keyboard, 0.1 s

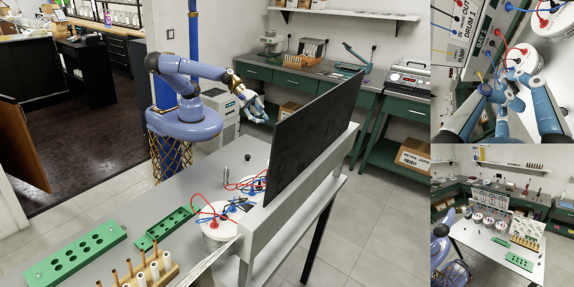R 222 494 1044, 63 54 -56, -38 84 38, 26, tips 0 28 102, 15 8 146, -15 9 146. Base. Camera 794, 1 51 86, 100 -2 0

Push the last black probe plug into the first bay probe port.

> a1 w1 x1
